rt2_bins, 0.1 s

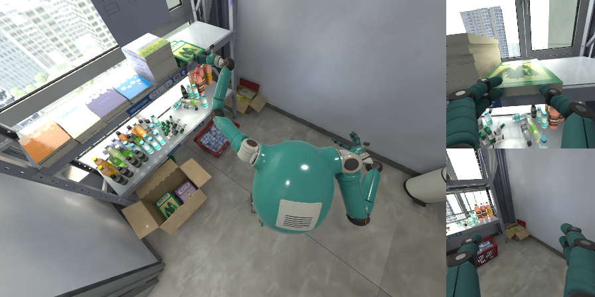R 331 -386 794, 91 41 -7, 40 -91 -9, 126, tips 0 -75 146, 12 74 147, -12 74 147. L 688 571 1140, 53 85 -5, 83 -53 -15, 60, tips 0 39 145, 12 -38 146, -12 -37 146. Base. Camera -299 277 1692, 48 12 -87, 10 -99 -8

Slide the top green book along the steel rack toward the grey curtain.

0 128 128 128 128 128 128 0 128 128 128 128 128 128 128 128 128 133 137 128 128 128 128 133 128 128 128 128 128 128 128 128 128 128 128 128
